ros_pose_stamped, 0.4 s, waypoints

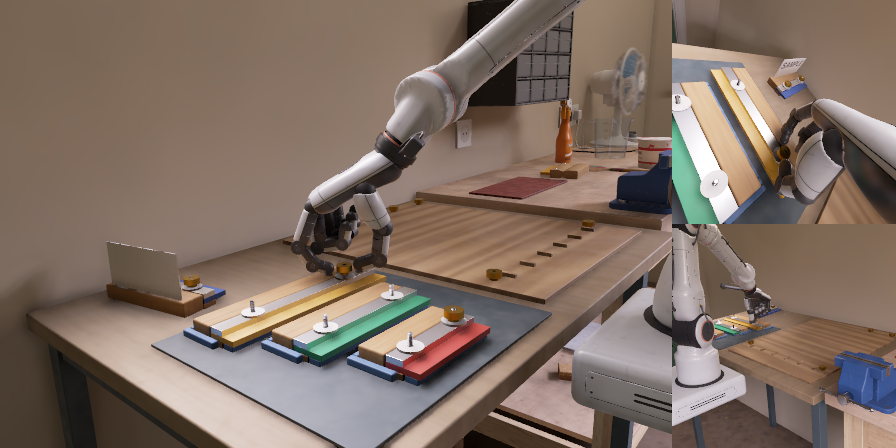R 524 248 34, -1 0 -100, 87 50 -1, 13, tips 17 42 154, 34 89 156, 9 63 98, -14 59 88, -30 57 79. Camera -37 858 317, 67 -71 -24, -73 -68 -4
pose: {position: {x: 0.5245, y: 0.2479, z: 0.0345}, orientation: {x: -0.502, y: -0.865, z: 0.001, w: 0.004}}
gripper: {position: 0.0130}
thumb: {thumb_x: 0.0173, thumb_y: 0.0420, thumb_z: 0.1539}
index: {index_x: 0.0338, index_y: 0.0891, index_z: 0.1565}
middle: {middle_x: 0.0092, middle_y: 0.0634, middle_z: 0.0983}
ring: {ring_x: -0.0136, ring_y: 0.0594, ring_z: 0.0877}
little: {little_x: -0.0302, little_y: 0.0571, little_z: 0.0790}

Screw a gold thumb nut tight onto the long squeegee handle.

pose: {position: {x: 0.5245, y: 0.2483, z: 0.0347}, orientation: {x: -0.503, y: -0.864, z: 0.002, w: 0.004}}
gripper: {position: 0.0002}
thumb: {thumb_x: 0.0138, thumb_y: 0.0551, thumb_z: 0.1530}
index: {index_x: 0.0372, index_y: 0.0764, index_z: 0.1545}
middle: {middle_x: 0.0092, middle_y: 0.0634, middle_z: 0.0976}
ring: {ring_x: -0.0137, ring_y: 0.0593, ring_z: 0.0871}
little: {little_x: -0.0298, little_y: 0.0572, little_z: 0.0792}
